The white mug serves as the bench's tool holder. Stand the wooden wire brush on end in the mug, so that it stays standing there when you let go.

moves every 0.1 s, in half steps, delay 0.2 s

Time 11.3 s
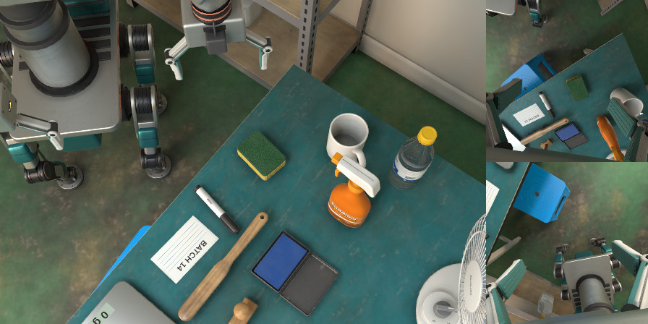C567 R387727361500600500401500490144e303663367 L480722397500600500599500510144e501638476

hold
L501508486498504501500
L503520467492512502480
L506538435486522503500
L510554408479530507472
L513562389475536509500
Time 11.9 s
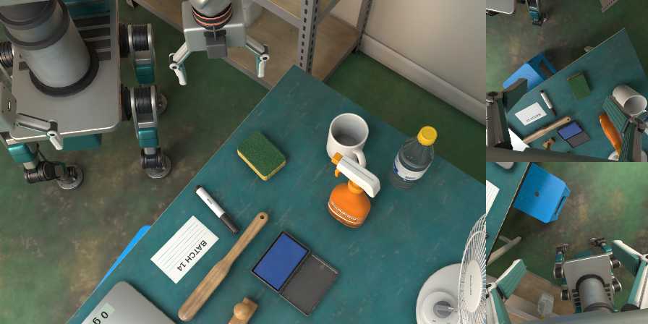C567 R387727361500600500401500490144e303663367 L480724393499600498600501507124e502639475

L513564377473538508472
L518562372473538508500
L518558370472538506472
L520556369470538507500
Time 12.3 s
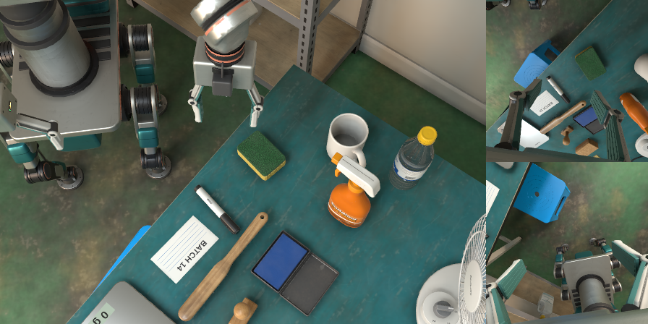C567 R387727361500600500401500490144e303663367 L482734375493599486599505486083e512651465

L522554368470538507473
L523556370470540507500
L520560373471540509500
L517566384471538509500
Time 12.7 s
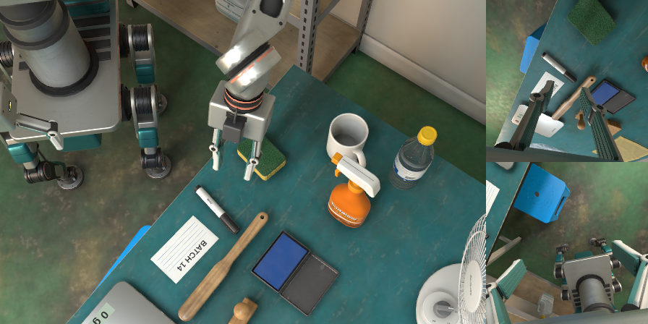C567 R387727361500600500401500490144e303663367 L485743354484595474593506464042e516662452

L512570400473534508500
L507566424476528506500
L502558444480522504500
L499542464485516501500
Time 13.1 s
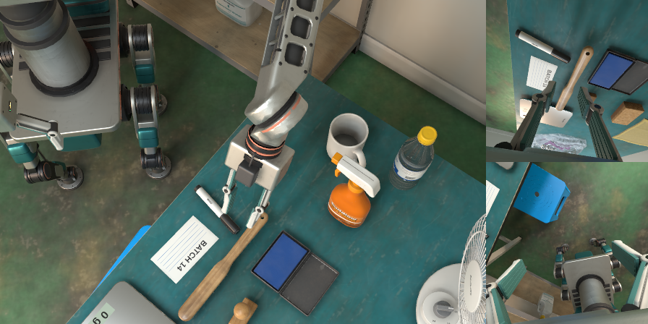C567 R387727361500600500401500490144e303663367 L488754336473590466583504444042e517671440

hold
L498508492494504501500
hold
hold
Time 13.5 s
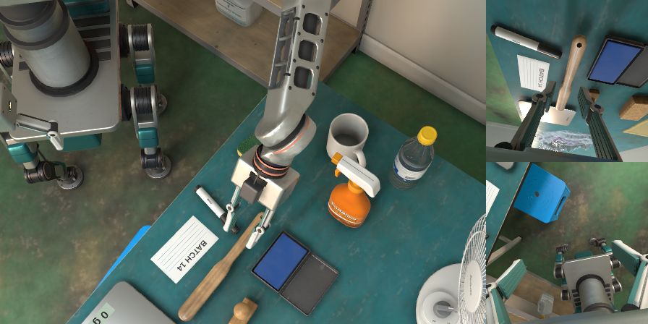C567 R387727361500600500401500490144e303663367 L487761330469587462578500437042e517677435

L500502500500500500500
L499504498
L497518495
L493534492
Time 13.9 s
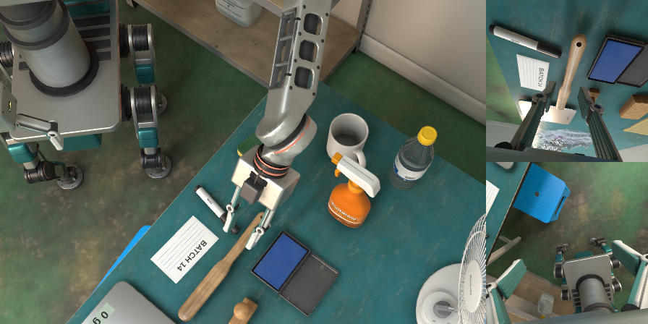C567 R387727361500600500401500490144e303663367 L487761330468587461577500437042e517677435

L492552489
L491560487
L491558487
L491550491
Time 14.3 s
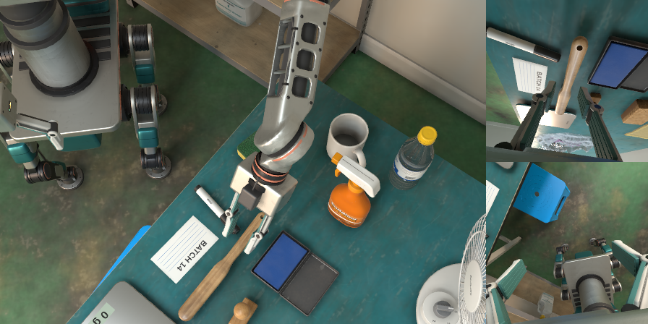C567 R387727361500600500401500490144e303663367 L486767329468587461577500437042e516678432

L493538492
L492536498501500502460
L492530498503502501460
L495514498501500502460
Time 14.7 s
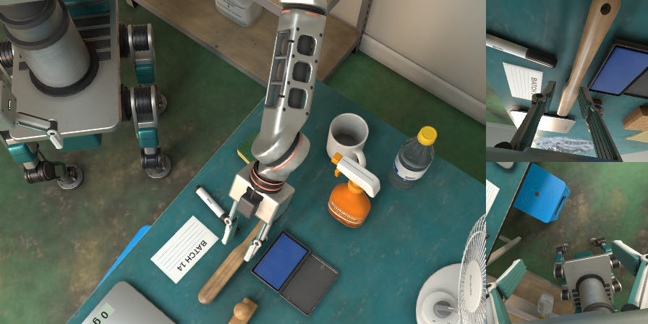C567 R387727361500600500401500490144e303663367 L486773327469586460578499437043e515680429

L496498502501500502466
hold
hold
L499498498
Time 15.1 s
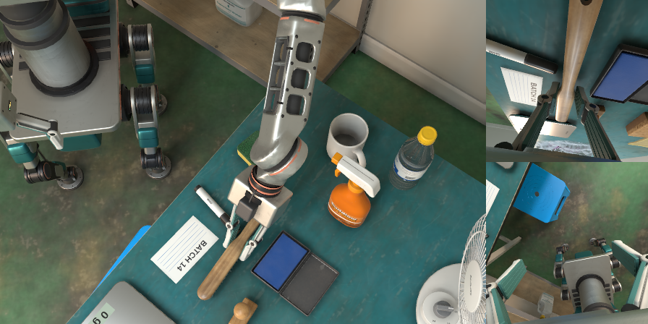C567 R387727361500600500401500490144e303663367 L485776327469587461578500437030e515682427

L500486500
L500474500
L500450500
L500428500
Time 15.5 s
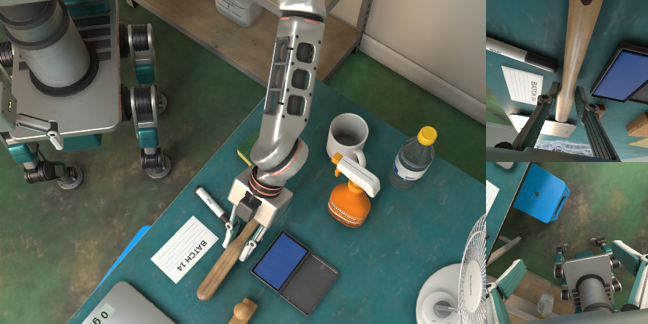C567 R387727361500600500401500490144e303663367 L485775327468587461578500437030e515682427

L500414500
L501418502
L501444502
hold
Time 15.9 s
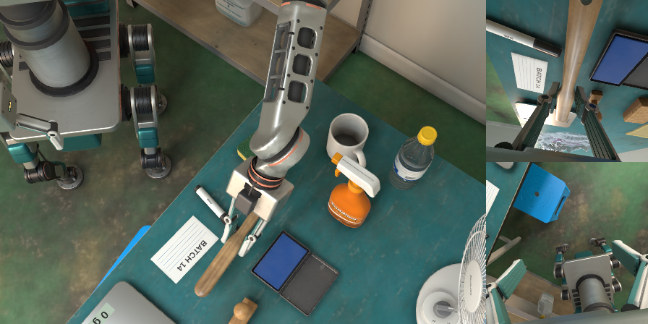C567 R387727361500600500401500490144e303663367 L485764327469587461578500437030e515678430

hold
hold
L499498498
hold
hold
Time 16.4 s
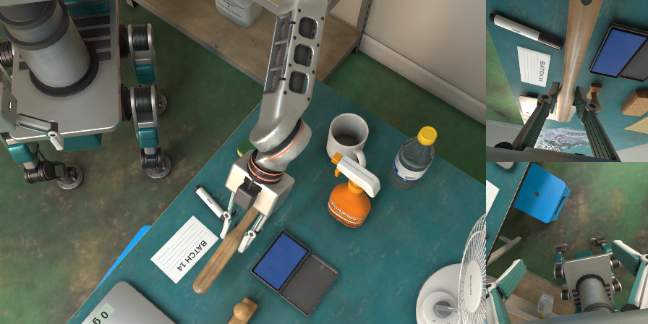C567 R387727361500600500401500490144e303663367 L485759327468587462578500437030e515675432

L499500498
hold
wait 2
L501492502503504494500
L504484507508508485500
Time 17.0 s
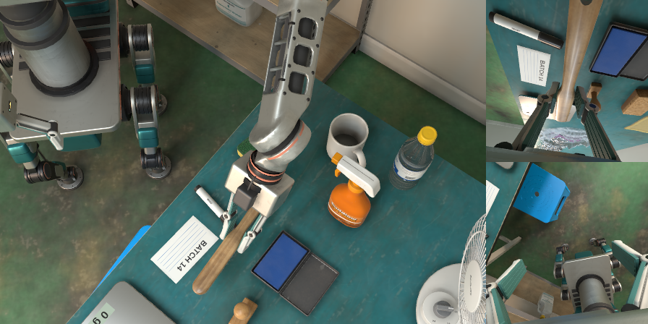C567 R387727361500600500401500490144e303663367 L485758326468587462578500437030e515675431

L511472517514512475500
L521466530519516467500
L532458542523516463500
L543452554525518462500
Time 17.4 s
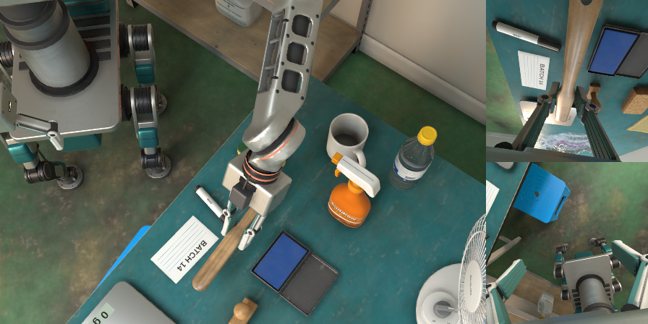C567 R387727361500600500401500490144e303663367 L486756328475591467574496433030e513672430

L550448564527518461500
L558444573527518461500
L565440579527518461500
L570438583527518461500
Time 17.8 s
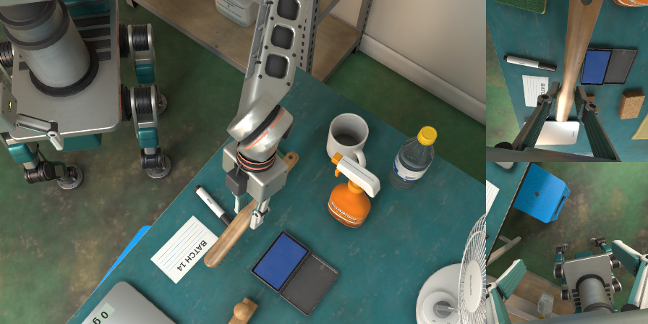C567 R387727361500600500401500490144e303663367 L492748337493598481566491425029e509663429

L574436583527520461500
L577434584526520459500
L579434583526520459500
L580434582526518459500
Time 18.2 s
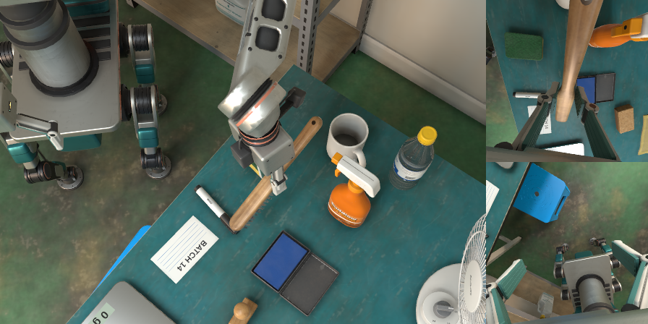C567 R387727361500600500401500490144e303663367 L504738350514599495555488417030e507654434

L580436577527518461500
L580440573527518461500
L577444567527518461500e489474526
L574450562527518461500e492480523
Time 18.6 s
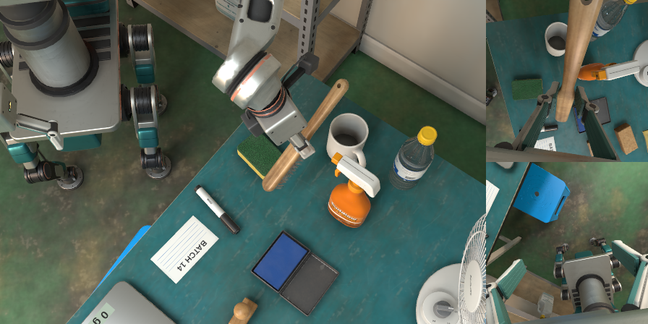C567 R387727361500600500401500490144e303663367 L517727363536593505543488410030e505647440

L571458555526518459500
L565468549526518459500
L559480541526518459500
L553494535525518462500
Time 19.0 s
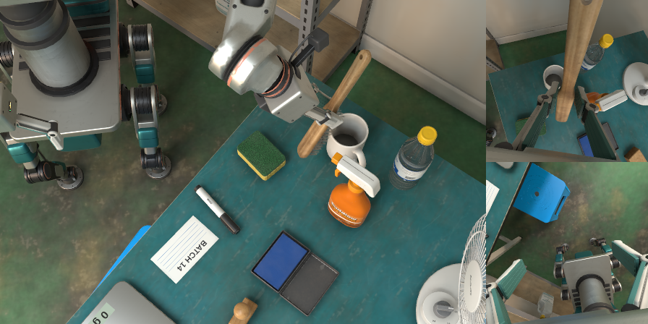C567 R387727361500600500401500490144e303663367 L529719373556582512531493405030e504644445

L542508527524518464500
L532518521521516468500
L522524515517512473500
L515522510512510480500
